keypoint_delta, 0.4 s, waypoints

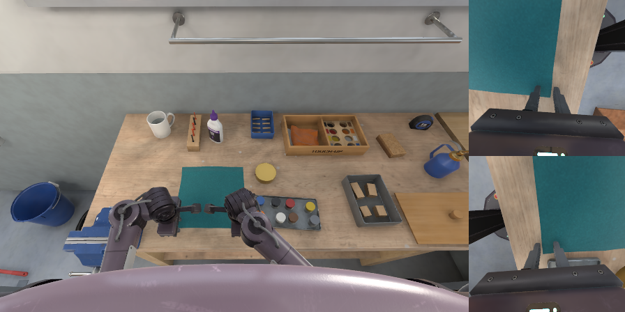R 15 727 206, 0 100 2, 0 -2 100, 26. L -194 727 207, 0 100 2, 0 2 -100, 26. Base. Head 0 56. Camera 740, 0 83 56, 100 0 0

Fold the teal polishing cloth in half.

R500502500500500505499500495 L501502500499499506500500492 B500500500
